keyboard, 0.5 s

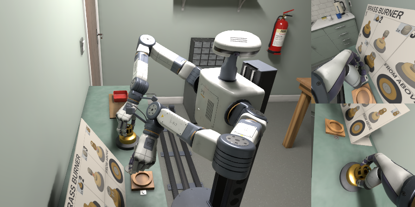R -101 700 973, -1 100 1, -55 0 -83, 47, tips 15 15 125, 24 77 126, 5 78 126, -10 43 56, -22 42 51. L -61 634 651, -44 90 -2, -4 0 100, 3, tips 18 -33 106, 18 -58 108, 6 -45 63, -10 -43 56, -22 -42 51. Base. Camera 772, 2 49 87, 100 -5 0

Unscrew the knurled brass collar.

R> a1 s1 e41 z7 thumb 0 -4 0 index -1 3 0 middle 1 2 0 ring 0 -2 6 little 1 -2 5 L> x3
